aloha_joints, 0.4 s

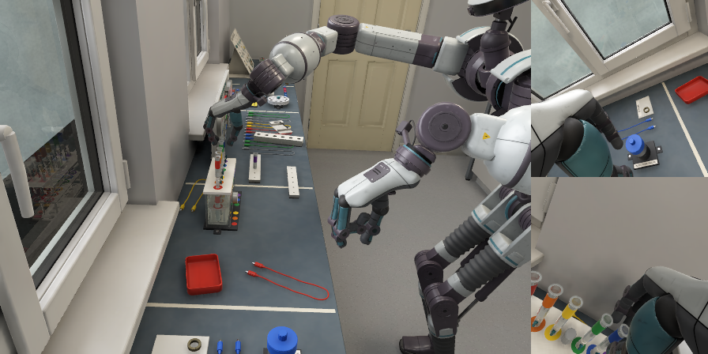R joints 121 17 -104 82 56 -66 73, 893 57 236, 9 -7 -99, 100 2 9, 27, tips 21 35 153, 34 82 154, 9 82 154. L joints 107 105 -77 120 70 -65 42, 525 626 308, 0 1 -100, -93 -38 -1, 15, tips 22 -34 153, 23 -83 155, 9 -54 93. Torso joints 473. Base. Camera 643 1279 777, 8 -88 -48, -99 -11 4
[1.861, 1.831, -1.350, 2.094, 1.225, -1.136, 0.735, 0.12, 0.022, -0.034, 0.153, 0.023, -0.083, 0.155, 0.009, -0.054, 0.093, 2.107, 0.305, -1.815, 1.427, 0.976, -1.153, 1.281, 0.23, 0.021, 0.035, 0.153, 0.034, 0.082, 0.154, 0.009, 0.082, 0.154, 0.473, 0.000, 0.000, 0.000]

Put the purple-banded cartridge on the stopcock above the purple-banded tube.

[1.862, 1.832, -1.350, 2.095, 1.226, -1.136, 0.734, 0.12, 0.021, -0.033, 0.153, 0.023, -0.083, 0.155, 0.009, -0.054, 0.093, 2.145, 0.313, -1.802, 1.434, 1.015, -1.172, 1.256, 0.25, 0.021, 0.033, 0.153, 0.033, 0.083, 0.155, 0.009, 0.084, 0.155, 0.472, 0.000, 0.000, 0.000]
